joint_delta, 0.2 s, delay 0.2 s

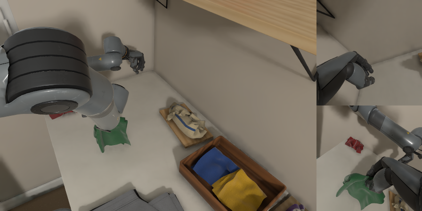R joints 99 34 -129 100 29 9 58, 473 78 168, 1 6 -100, 2 100 6, 0, tips 17 41 122, 24 56 124, 6 58 124, -13 53 121. L joints 24 25 -14 79 -9 -65 55, 691 369 184, 17 11 -98, -81 -55 -21, 11, tips 17 -33 124, 25 -60 125, 6 -60 124, -14 -61 121. Torso joints 765. Camera 405 -538 740, 31 70 -64, 92 -38 3

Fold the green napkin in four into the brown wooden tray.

R473590546565507405522500t502515494i499490496m500495498r500499500 L500500500500499500500500t500499500i500500500m500500500r500500500
